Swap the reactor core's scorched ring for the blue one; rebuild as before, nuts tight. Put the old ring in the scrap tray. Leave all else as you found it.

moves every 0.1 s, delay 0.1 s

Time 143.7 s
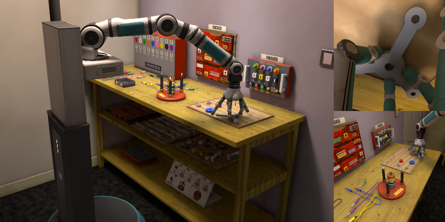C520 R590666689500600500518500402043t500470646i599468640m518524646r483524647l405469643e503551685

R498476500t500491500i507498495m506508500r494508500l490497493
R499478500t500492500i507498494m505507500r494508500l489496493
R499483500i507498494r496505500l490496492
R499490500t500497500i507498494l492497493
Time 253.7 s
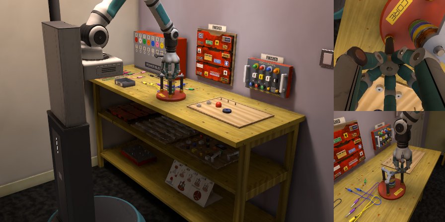C520 R510638769500600500600500510023t500481647i518493647m512515647r489517647l482495647e459500722

R500499498500552500500
R499499498500552500500
R499499499500553499500t500506497i492506495m493495496l510500495
R499499499500551499500
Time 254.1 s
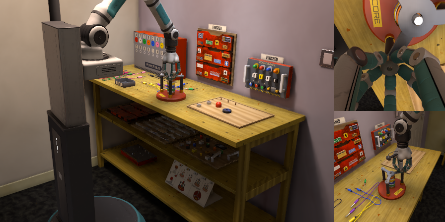C520 R510638769500600500578500438023t500481647i518492647m513515647r490517647l482496647e460500722

R500499499501542500500i492508495r502490495l510498495
R500499498501530500500
R500499498500517500500i493510495m490497496l511495496
hold
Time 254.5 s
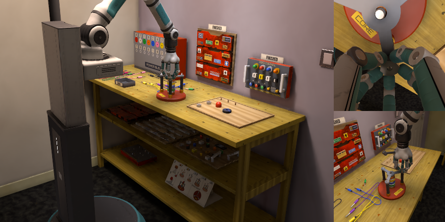C520 R510638769500600500535500406022t500481647i517491647m514514646r489516647l481497647e459500722

hold
hold
hold
hold
